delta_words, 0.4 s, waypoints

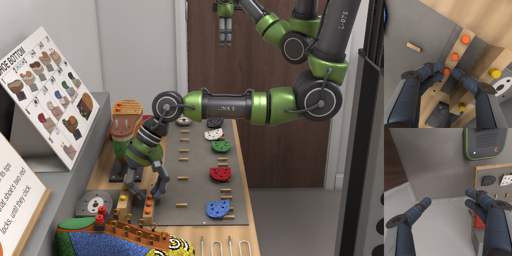R 112 466 1797, 0 100 0, -3 0 -100, 65, tips 0 -41 146, 12 40 146, -12 40 146. L -119 672 1090, 4 100 2, -93 4 -37, 15, tips 0 16 145, 12 -16 147, -12 -16 146. Base. Camera 710, -1 41 91, 100 1 0

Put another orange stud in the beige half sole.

R down 1 close 1t500500500i500500500m500500500 L down 2 tipaway 0 close 10t500494500i500507500m500506501 B500500500
